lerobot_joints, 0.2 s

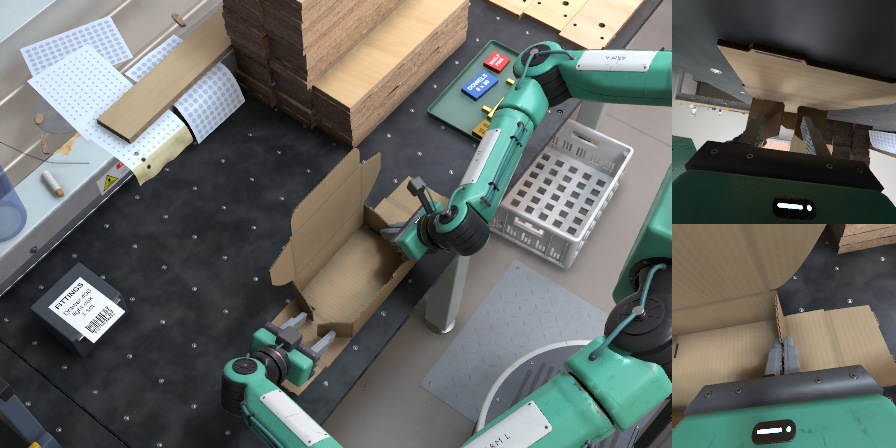R joints 60 10 -94 102 14 -96 100, 547 61 891, 71 -9 -70, -14 -99 -1, 3. L joints 53 58 -74 77 140 -69 78, 566 308 896, -9 -87 -48, 99 -10 0, 52. Torso joints 702. Base. Camera 168 876 2308, 28 -46 -84, -87 -50 -2
{"right_j1.pos": 59.6, "right_j2.pos": 9.5, "right_j3.pos": -93.7, "right_j4.pos": 101.8, "right_j5.pos": 14.4, "right_j6.pos": -96.3, "right_j7.pos": 100.4, "right_grip.pos": 2, "left_j1.pos": 52.8, "left_j2.pos": 58.0, "left_j3.pos": -74.4, "left_j4.pos": 77.1, "left_j5.pos": 140.4, "left_j6.pos": -69.3, "left_j7.pos": 77.9, "left_grip.pos": 48, "t1.pos": 701.8, "forward.pos": 0.0, "left.pos": 0.0, "turn_left.pos": 0.0}

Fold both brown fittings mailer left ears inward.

{"right_j1.pos": 59.0, "right_j2.pos": 9.2, "right_j3.pos": -95.1, "right_j4.pos": 100.9, "right_j5.pos": 12.3, "right_j6.pos": -96.0, "right_j7.pos": 101.4, "right_grip.pos": 0, "left_j1.pos": 52.8, "left_j2.pos": 56.5, "left_j3.pos": -74.4, "left_j4.pos": 79.0, "left_j5.pos": 139.2, "left_j6.pos": -66.5, "left_j7.pos": 80.2, "left_grip.pos": 48, "t1.pos": 700.9, "forward.pos": 0.2, "left.pos": -0.1, "turn_left.pos": 0.0}
